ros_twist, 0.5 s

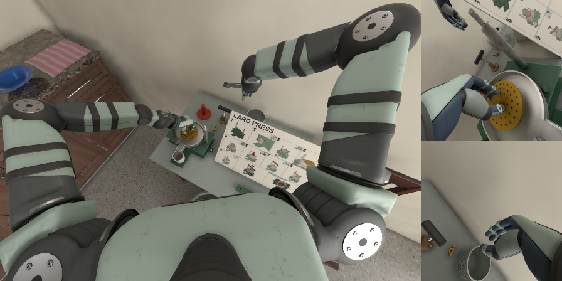R 570 -235 228, 1 0 -100, 86 -50 1, 16, tips 13 25 104, 18 54 105, 4 54 105, -10 54 102. L 483 52 121, 1 1 -100, -56 83 0, 17, tips 13 -23 105, 20 -51 106, 5 -52 105, -8 -36 47. Base. Head -8 64. Camera 118 -9 737, 43 -6 -90, -14 -99 0

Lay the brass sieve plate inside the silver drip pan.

right_twist: {linear: {x: 0.000, y: 0.000, z: 0.000}, angular: {x: 0.00, y: 0.00, z: 0.00}}
right_gripper: {position: 0.017}
right_thumb: {thumb_x: 0.000, thumb_y: 0.000, thumb_z: 0.000}
right_index: {index_x: 0.000, index_y: 0.000, index_z: 0.000}
right_middle: {middle_x: 0.000, middle_y: 0.000, middle_z: 0.000}
right_ring: {ring_x: 0.000, ring_y: 0.000, ring_z: 0.000}
left_twist: {linear: {x: -0.001, y: -0.002, z: -0.003}, angular: {x: 0.00, y: 0.00, z: 0.00}}
left_gripper: {position: 0.002}
left_thumb: {thumb_x: 0.000, thumb_y: 0.000, thumb_z: 0.000}
left_index: {index_x: 0.000, index_y: 0.000, index_z: 0.000}
left_middle: {middle_x: 0.000, middle_y: 0.000, middle_z: 0.000}
left_ring: {ring_x: 0.000, ring_y: 0.000, ring_z: 0.000}
cmd_vel: {linear: {x: 0.000, y: 0.000}, angular: {z: 0.000}}
head: {pan: 0.00, tilt: 0.00}
